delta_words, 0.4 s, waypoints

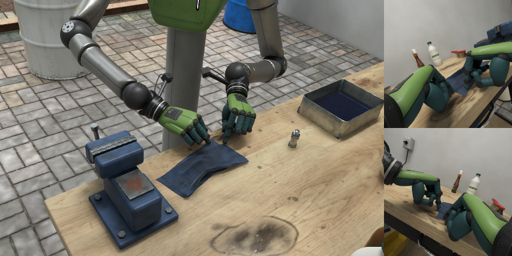R 92 605 722, 65 75 -9, 57 -57 -60, 0, tips 21 44 80, 17 48 124, 6 44 75, -10 41 66, -22 38 60. L 147 599 725, -21 78 -58, -20 55 81, 0, tips 21 -44 80, 18 -47 124, 6 -43 74, -10 -40 66, -23 -39 59. Camera 1518, 5 62 79, 100 -9 0

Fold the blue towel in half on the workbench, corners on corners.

R down 7t500500500i500499500m500500500r500500500l500500500 L down 6t500500500i499500500m500500500r500500500l500500500
